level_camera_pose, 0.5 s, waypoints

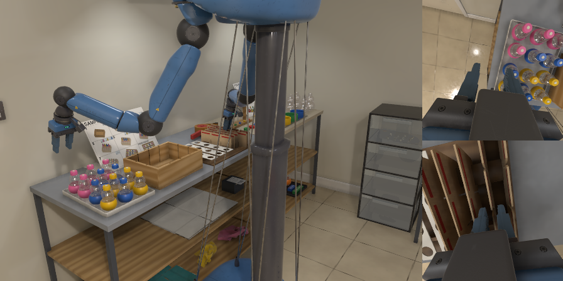R 82 629 2142, -20 97 17, 62 0 78, 20. L -598 449 1314, -27 94 21, 61 0 80, 44. Base. Camera 740, -1 32 95, 100 3 0
R520657785480597517562500578020 L350612578473594521561500580044 B500500500

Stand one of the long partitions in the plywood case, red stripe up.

R520661785480597516562500578020
